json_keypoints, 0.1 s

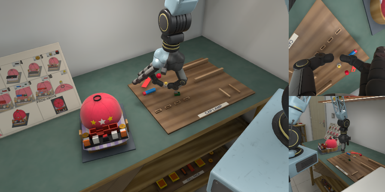R 549 -71 95, 11 4 -99, 90 42 12, 15, tips 0 -20 158, 30 120 161, 0 18 160, -30 118 163. Camera 77 481 656, 56 -52 -64, -71 -70 -6
{"arm": {"points": [535.9, -76.4, 213.8, 532.9, -78.4, 92.6, 564.6, -63.6, 96.7], "thumb": [0.0, -20.4, 157.5], "index": [30.3, 119.8, 161.4], "middle": [0.0, 18.1, 159.6], "ring": [-30.3, 117.9, 162.9]}}

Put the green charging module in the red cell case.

{"arm": {"points": [534.2, -109.4, 204.6, 532.8, -110.8, 83.3, 559.6, -88.7, 87.8], "thumb": [0.0, -20.3, 157.5], "index": [30.3, 124.6, 157.5], "middle": [0.0, 17.6, 159.5], "ring": [-30.3, 124.3, 156.5]}}
